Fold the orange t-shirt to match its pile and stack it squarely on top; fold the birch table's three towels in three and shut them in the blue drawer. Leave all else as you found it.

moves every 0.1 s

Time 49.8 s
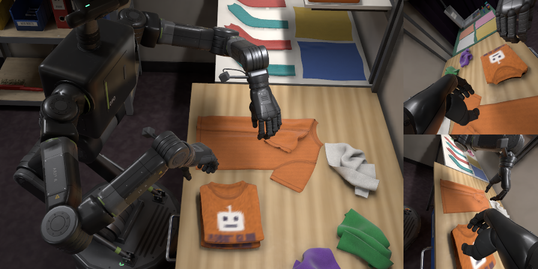C547 R494759457499600500566501575035t515522625i521572626m504572625r488572621l473574609e421733393 L542758495500600501468499595033t515477624i521429625m504429625r488429622l472427609e518742586

R501505524500492500500t500502500i500498500m500499500r500499500l500499500 L515509486t500498500i500502500m500501500r500502500l500502500
R502507529500490500500t500508498i500495499m500498499r500499500l500499500 L519511483500499500500t501493498i500504499m500502499
R502510534500488500500t502519494i500489497m500494499 L522515480t500504501i500499500m500501500
R502513535500487499500t500501500i500499500m500500501 L524518480499499499500t500503501
R502517534500486499500t499492502i500505501m500501501 L523520480499499499500
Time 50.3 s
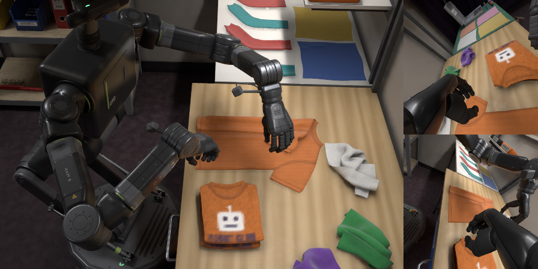C547 R495764471499600500552501586010t516539621i521561623m504566624r488569621l473571609e432738397 L552765486500600501467499594026t515473624i521433625m504432625r488431622l472429609e518743576

R502519533500486500500i500507502 L523521481
R502521530500486500500 L521522483499499500500
R502523528500486499500 L521523485499498499500
R501524525501486499500 L519525487
R501525522501486500500 L518525488
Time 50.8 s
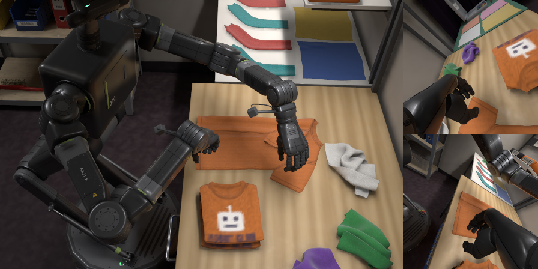C547 R496775485500600500529500596028t515526624i521568625m504568625r488569621l473571609e443745405 L564777477500600500465500594028t515475625i521432625m504432625r488431622l472429609e516744565

R502527519500488500500 L517526490
R502529517500490500500e510512513 L516526491
R502530514500492499500 L514526493499499500500
R501530512500493499500 L511524494
R500525508500495500500 L507520496
